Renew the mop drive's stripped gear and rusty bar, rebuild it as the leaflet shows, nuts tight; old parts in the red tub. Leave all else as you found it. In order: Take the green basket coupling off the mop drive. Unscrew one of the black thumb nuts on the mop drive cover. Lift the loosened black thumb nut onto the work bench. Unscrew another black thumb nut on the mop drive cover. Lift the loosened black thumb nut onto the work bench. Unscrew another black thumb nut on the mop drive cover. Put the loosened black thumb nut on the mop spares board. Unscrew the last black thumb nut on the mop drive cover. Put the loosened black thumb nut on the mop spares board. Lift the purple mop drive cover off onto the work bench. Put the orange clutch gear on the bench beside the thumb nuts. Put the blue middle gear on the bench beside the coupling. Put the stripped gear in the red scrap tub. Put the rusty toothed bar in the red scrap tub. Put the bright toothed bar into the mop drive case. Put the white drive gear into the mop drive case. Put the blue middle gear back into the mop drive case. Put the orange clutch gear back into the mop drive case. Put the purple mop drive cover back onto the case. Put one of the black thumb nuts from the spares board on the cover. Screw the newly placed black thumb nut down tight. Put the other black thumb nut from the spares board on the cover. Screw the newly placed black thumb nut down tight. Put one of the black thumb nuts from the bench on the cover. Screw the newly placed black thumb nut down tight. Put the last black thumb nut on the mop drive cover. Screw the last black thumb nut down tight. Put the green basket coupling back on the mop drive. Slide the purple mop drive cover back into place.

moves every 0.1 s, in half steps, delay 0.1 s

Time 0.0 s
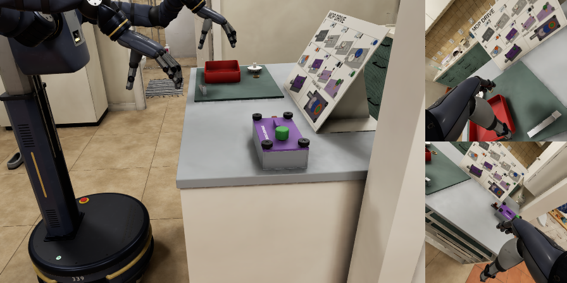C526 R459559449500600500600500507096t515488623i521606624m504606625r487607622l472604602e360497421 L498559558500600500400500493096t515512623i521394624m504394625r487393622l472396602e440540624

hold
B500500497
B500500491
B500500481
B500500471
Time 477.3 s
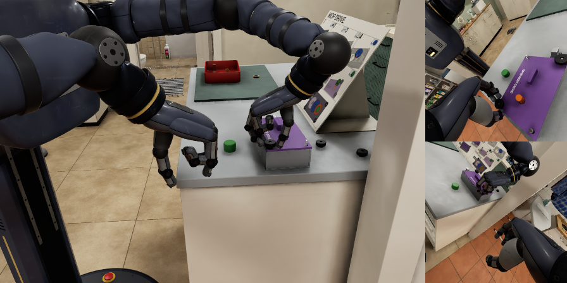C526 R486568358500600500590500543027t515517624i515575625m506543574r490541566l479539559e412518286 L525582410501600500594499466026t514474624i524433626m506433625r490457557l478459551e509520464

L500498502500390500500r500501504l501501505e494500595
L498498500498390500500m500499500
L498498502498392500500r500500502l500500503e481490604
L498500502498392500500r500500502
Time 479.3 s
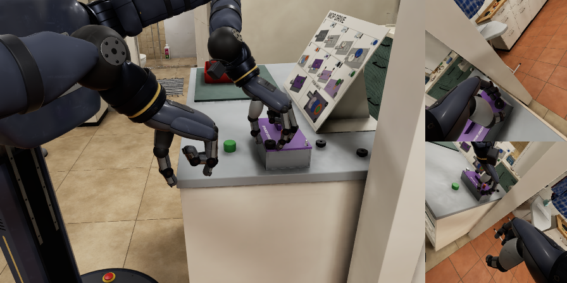C526 R486568358500600500590500543027t515517624i515575625m506543574r490541566l479539559e412518286 L525582411500600499402500520032t515476624i524430626m506430625r490460566l478460559e503504491

L500500500502472500500
hold
hold
L498500500500500500500
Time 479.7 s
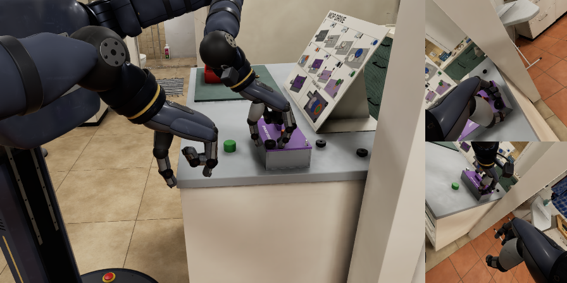C526 R486568358500600500590500543027t515517624i515575625m506543574r490541566l479539559e412518286 L525582411500600500400500501032t515476624i524430626m506430625r490460566l478460559e504504487

hold
hold
hold
Lt500496500i500506500m500504500
Lt500495500m500505500
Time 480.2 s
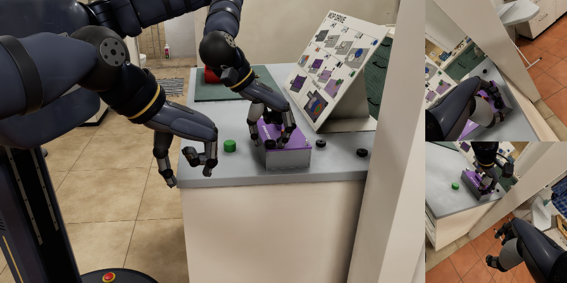C526 R486568358500600500590500543027t515517624i515575625m506543574r490541566l479539559e412518286 L525582411500600500400500501032t515476624i524430626m506430625r490460566l478460559e504504487

Lt500495500i500507500m500505500
L500500500500502500500t500495500i500507500m500505500
Lt500496500i500507500m500505500
L500500500500502500500t500496500i499502499m500505500
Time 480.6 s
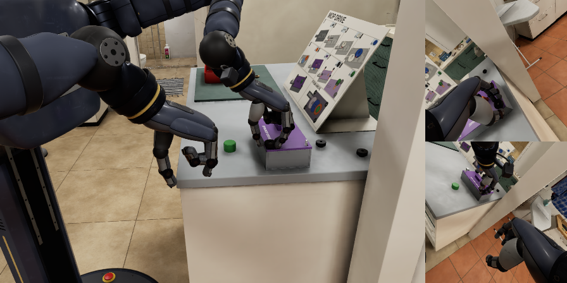C526 R486568358500600500590500543027t515517624i515575625m506543574r490541566l479539559e412518286 L525582411500600500400500502019t515471625i525437626m506436625r490460566l478460559e504504487

Lt500498500i499504499m500501500
L500500500500510500500t501491497i498507497m500503498r500500499l501500499e497494506
L500500502500548502500t501484495i498511497m499506497r500500497l501500497e487498541
L498500502500586502500
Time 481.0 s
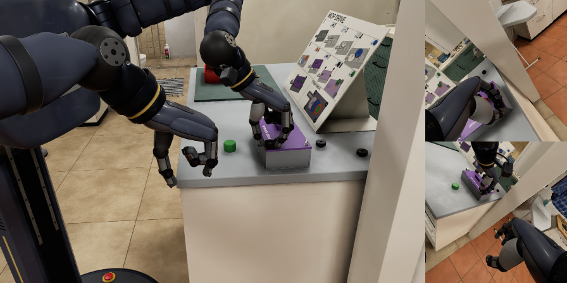C526 R486568358500600500590500543027t515517624i515575625m506543574r490541566l479539559e412518286 L525582411500600500401500510017t515470625i524439626m506438625r490460565l479460559e503504491

L498500502500594500500r500500497e474506578
L498500502500590500500t501483495i498511497m500506498r500500497l500500498e475490556
L500500502500580500500t501481494i498512496m500507497l500500498e479484536
L502500500498568500500i498513496r500500497l500500498
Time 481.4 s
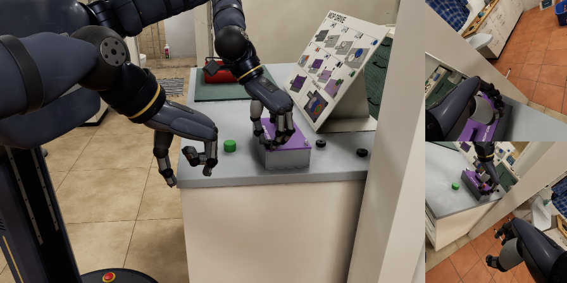C526 R486568358500600500590500543027t515517624i515575625m506543574r490541566l479539559e412518286 L525582411500600501430499571015t516469624i524438626m506439625r490460561l479460556e498503503

L502500500498558500500t501481493r500500497l500499498
L502498502498556500500l500499498e499518514
L502500502500556500500
L502500500500558500500t500481493r500499498l500499498
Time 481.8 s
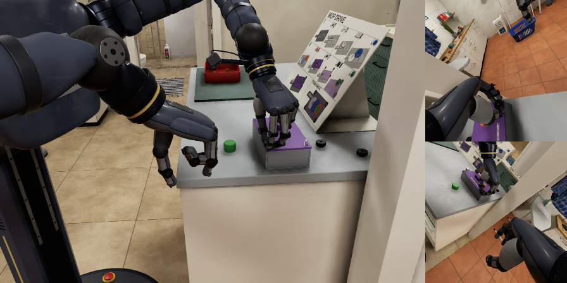C526 R486568358500600500590500543027t515517624i515575625m506543574r490541566l479539559e412518286 L525582411500600500468500595015t516468624i524439626m505439625r491460558l479459553e498506506

L502498500500560500500
L502498500500564500500
L500500500500576500500r499499499
L500500500500588500500
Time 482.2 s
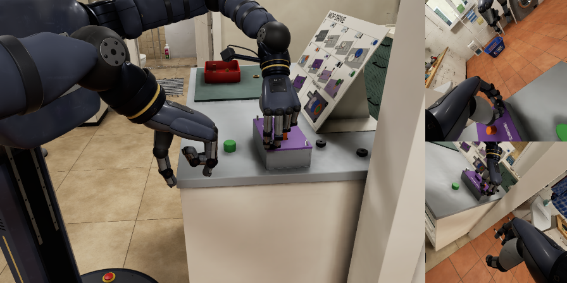C526 R486568358500600500590500543027t515517624i515575625m506543574r490541566l479539559e412518286 L525582411500600500515500599015t516468624i524439626m505439625r491459557l478459551e501517504

L500498498500598500500e529528433
L500498498500606500500t499482494r500498499
L500500498500608500500e526512403
L500500498500608500500
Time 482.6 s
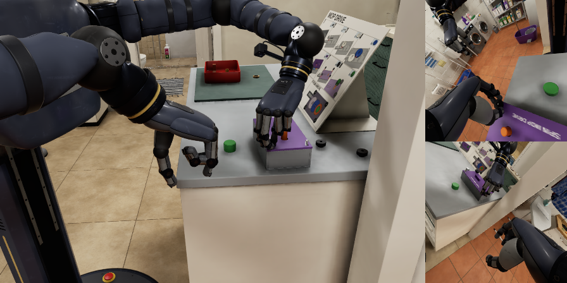C526 R486568358500600500590500543027t515517624i515575625m506543574r490541566l479539559e412518286 L526582411500600499579501562015t516468624i524439626m505439625r490458556l478458551e507522487

L500498496502610498500e513498395
L500498496502608498500
L500498498502582498500
L500498500502548498500
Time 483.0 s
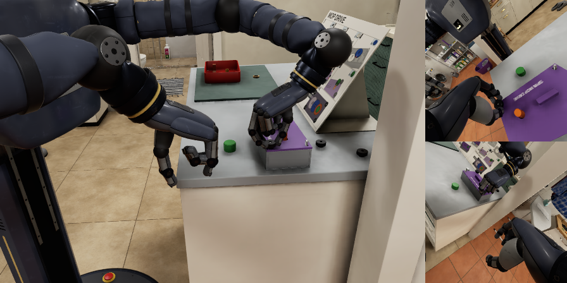C526 R486568358500600500590500543027t515517624i515575625m506543574r490541566l479539559e412518286 L525582411499600499600501495014t516468624i524439626m505439625r490457556l478458551e509523471

L500498502502524498500
L500498502502510498500
hold
Lt497482493i498512495
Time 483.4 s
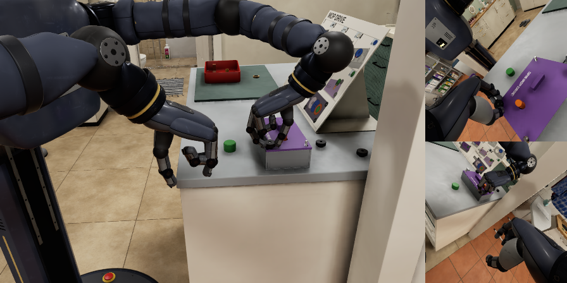C526 R486568358500600500590500543027t515517624i515575625m506543574r490541566l479539559e412518286 L525582411500600500596500472014t517468624i524439626m505439625r490457556l478458551e509523465

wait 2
Lt496482494i497512496
hold
L500498500500502500500
L500498500500512500500e499490490
L500498500500522500500
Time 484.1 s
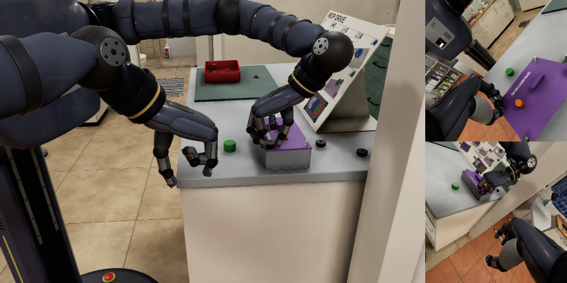C526 R486568358500600500590500543027t515517624i515575625m506543574r490541566l479539559e412518286 L525582411500600500596500470014t516468624i524439626m505439625r490457556l478458551e509522465

L500498500500520500500
L500498500500512500500t495483494
hold
hold
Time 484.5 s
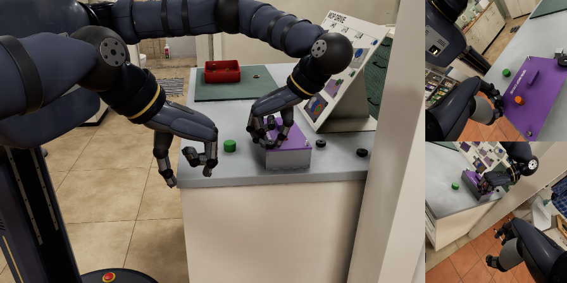C526 R486568358500600500590500543027t515517624i515575625m506543574r490541566l479539559e412518286 L526582411500600500591500459014t516468624i524439626m505439625r490457556l478458551e509522463

hold
L498498500500514500500
L498498500500526500500t494483494
L500498500500520498500
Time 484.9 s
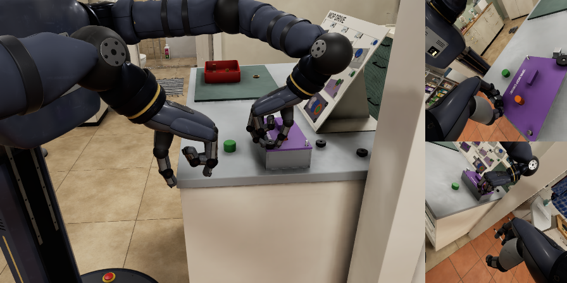C526 R486568358500600500590500543027t515517624i515575625m506543574r490541566l479539559e412518286 L525582411500600500588500453014t516468624i524439626m505439625r490457556l478458551e509522462

L500498500
L500498500500504500500
hold
hold
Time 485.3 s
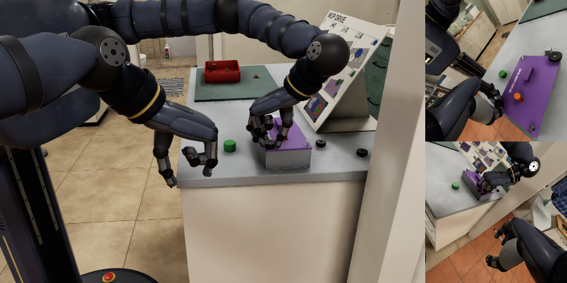C526 R486568358500600500590500543027t515517624i515575625m506543574r490541566l479539559e412518286 L525582411500600500585500448014t516468624i524439626m505439625r490457556l478458551e509522461

L500498500500514500500
L500498500500524500500
L498498500500520500500t494483493m501506497e499486488
hold
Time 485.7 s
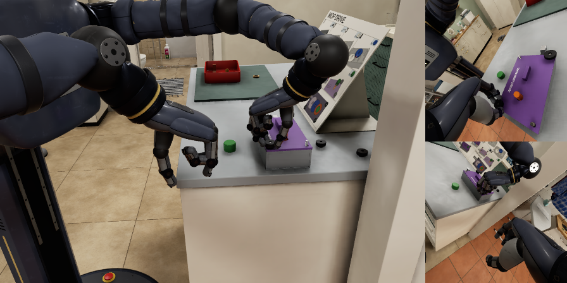C526 R486568358500600500590500543027t515517624i515575625m506543574r490541566l479539559e412518286 L525582411500600500579500439014t516468624i524439626m505439625r490457556l478458551e508520460

L500498500e498484496
L500498500500502500500e498486496
hold
hold
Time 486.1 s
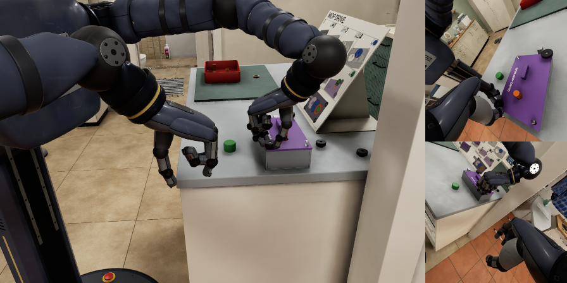C526 R486568358500600500590500543027t515517624i515575625m506543574r490541566l479539559e412518286 L525582411500600500578500437014t515468624i524439626m506439624r490457556l478458551e508518459

Lt495487496i498510497m501504499
Lt498496499i499503499m500501500
Lt500501500i500499500m500499500
Lt500502500i500498500m500498500
Lt500503500i500497500m500496500
Lt500504500i500497500m500496500
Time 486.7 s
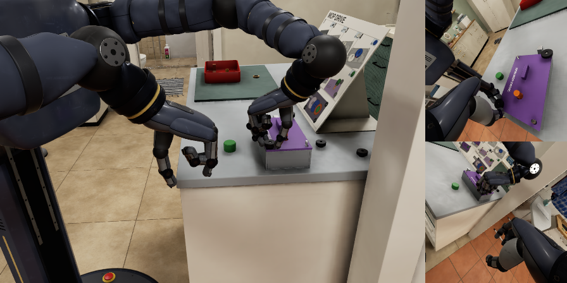C526 R486568358500600500590500543027t515517624i515575625m506543574r490541566l479539559e412518286 L525582411500600500578500437020t515471624i524436626m506436625r490457556l478458551e508518459

Lt500510500i499487499m500488500r500502504l500501502
Li500490499m500490500l500502505
Lm501493500r500502507l500501504
Li500499500r500500504
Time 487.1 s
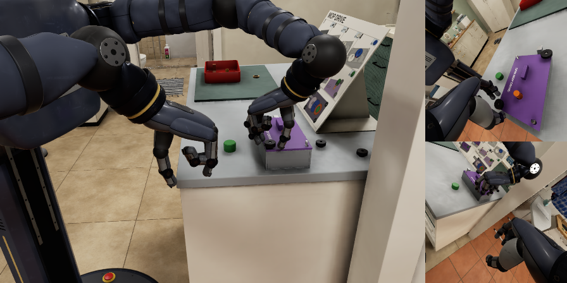C526 R486568358500600500590500543027t515517624i515575625m506543574r490541566l479539559e412518286 L525582411500600500578500437040t515480624i524425625m506426625r490459560l478460555e508518459

Lr500500503l501501503
Lr500500502
Lr500500502l501501503
Lr500500502
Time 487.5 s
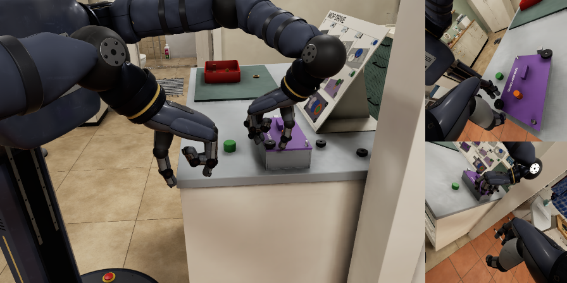C526 R486568358500600500590500543027t515517624i515575625m506543574r490541566l479539559e412518286 L525582411500600500578500437040t515481624i524425626m507426625r490459564l479461558e508518459

L500498500r500500502
L500494500l500500501
L500488500r500501501
L498474500500496500500
L494464504500488500500
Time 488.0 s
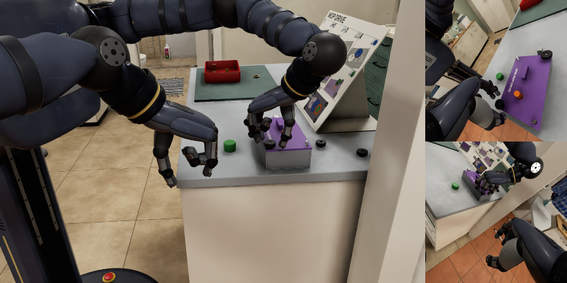C526 R486568358500600500590500543027t515517624i515575625m506543574r490541566l479539559e412518286 L525580411500600500578500437040t515481624i524425626m507426625r490460566l479461559e508517459

L471472518500462500500e502484550
L451484532500432500500e501484588
L457492542500416500500e497492607
L478496544498412500500e491500609
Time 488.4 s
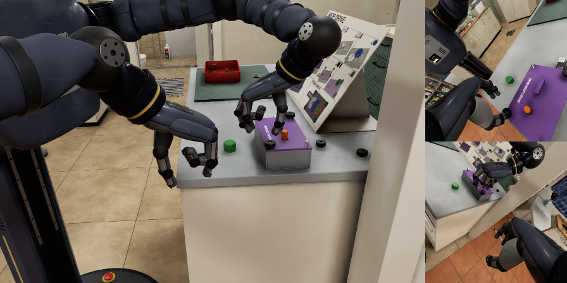C526 R486568358500600500590500543027t515517624i515575625m506543574r490541566l479539559e412518286 L518574415501600500595499469040t515481624i524425626m507426625r490460566l479461560e508514476

L509498533498410502500e486504596
L536500523498410502500e484504576
L550502516500410502500e483504564
L549502512500410500500e481502562
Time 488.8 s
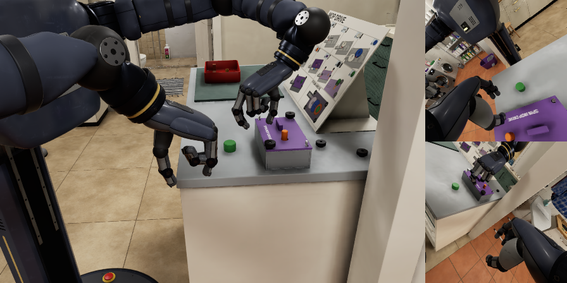C526 R486568358500600500590500543027t515517624i515575625m506543574r490541566l479539559e412518286 L522574422500600500593500537040t515481624i524425626m507426625r490460566l479461560e505514493

L547500510500412500500e479498558
L547498510498412498500e477494556
L549498508498410498500e474494554
L549500508500412498500e474486546
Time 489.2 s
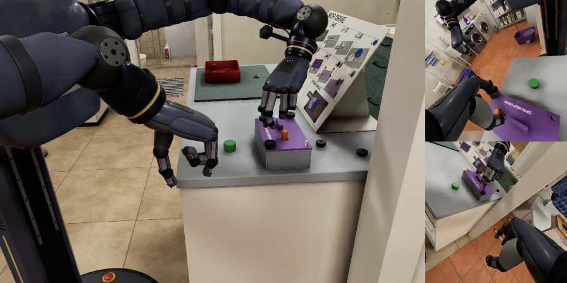C526 R486568358500600500590500543027t515517624i515575625m506543574r490541566l479539559e412518286 L533574424500600500549500587040t515481624i524425626m507426625r490460566l479461560e500513506

L549500508500412498500e477480536
L549500506500412498500e480474526
L549500506500412498500e485464511
L551500506500416498500e489448493
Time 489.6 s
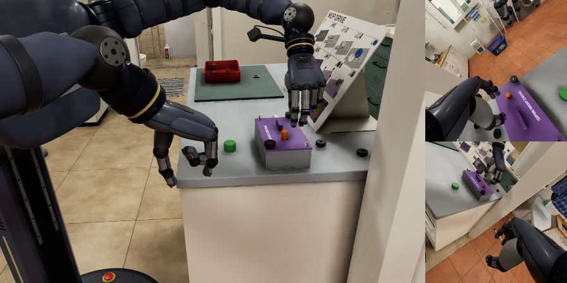C526 R486568358500600500590500543027t515517624i515575625m506543574r490541566l479539559e412518286 L544574426500600500483500599040t515481624i524425626m507426625r490460566l479461560e495508511

L550498504500422498500e496438472
L548498502500428498500e500434456
L556500501500432498500e508452449
L576498500502432498500e520486446
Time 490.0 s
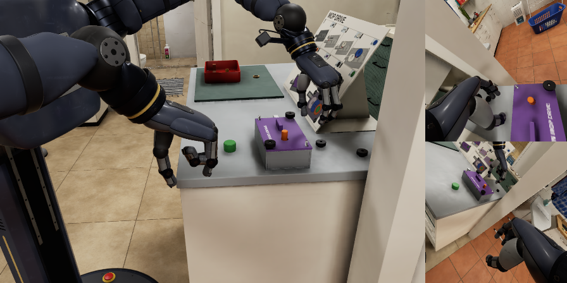C526 R486568358500600500590500543027t515517624i515575625m506543574r490541566l479539559e412518286 L554574427499600499436500577040t515481624i524425626m507426625r490460566l479461560e495498506

L596502492502440498500e533524443
L608514473502468498500e547564436
L595532466502490500500e545584440
L552560480e529568459
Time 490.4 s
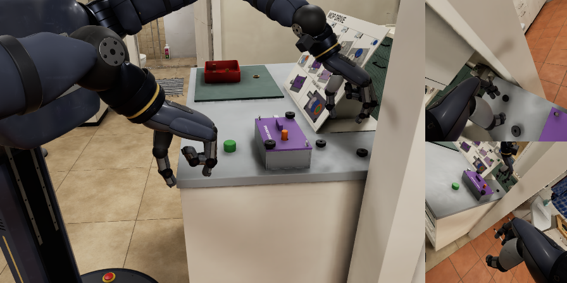C526 R486568358500600500590500543027t515517624i515575625m506543574r490541566l479539559e412518286 L576576423500600499411500545040t515481624i524425626m507426625r490460566l479461560e504507491

L517570493e514542477
L502550498
L498528500
L500516500
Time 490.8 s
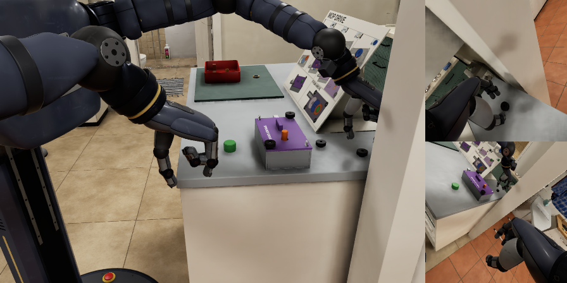C526 R486568358500600500590500543027t515517624i515575625m506543574r490541566l479539559e412518286 L580588421500600500411500545040t515481624i524425626m507426625r490460566l479461560e506514487

L500510500
L500504500
L500502500
hold
